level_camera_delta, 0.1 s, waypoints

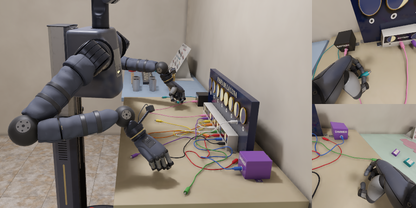R 34 531 978, 24 94 24, 72 0 -70, 10, tips 17 29 107, 18 65 107, 7 43 74, -10 40 66, -21 39 59. L 134 522 1698, -3 93 -37, -89 -19 -42, 0, tips 17 -36 105, 19 -56 107, 6 -45 63, -10 -43 56, -22 -42 51. Base. Camera 558, 1 30 96, 100 -2 0

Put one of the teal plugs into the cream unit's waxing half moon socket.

R500500500500500500501t499500500i500500500m500500500r500500500l500500499 L508500476499465502500t504479486i505522483m500500500r500500500l500500500 B500500500
